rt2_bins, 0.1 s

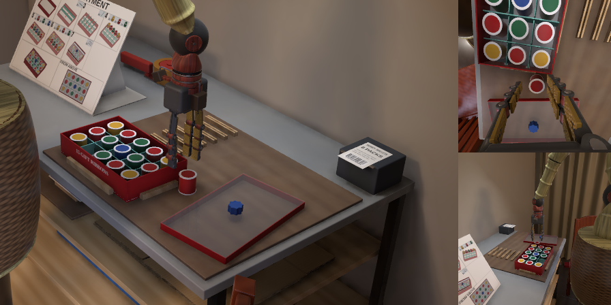R 443 -262 99, -2 1 -100, 100 5 -2, 53. Base. Camera -626 -1236 913, 69 54 -49, 64 -76 7

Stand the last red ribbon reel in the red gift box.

0 129 124 128 128 127 132 152 128 128 128
